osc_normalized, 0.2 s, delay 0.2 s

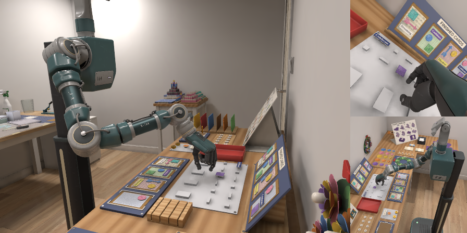R 565 -75 39, -3 0 -100, 100 -5 -3, 15, tips 15 25 124, 15 68 125, 6 43 74, -10 40 66, -22 39 60. Base. Camera 740 -919 420, -31 93 -21, 95 31 -4

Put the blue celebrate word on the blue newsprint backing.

[0.193, 0.203, -0.011, -0.002, -0.025, 0.001, 0.68, 0.000, 0.000, 0.000, 0.000, 0.000, 0.000, 0.000, 0.000, 0.000, 0.000, 0.000, 0.000, 0.000, 0.000, 0.000, 0.000, 0.000, 0.000]
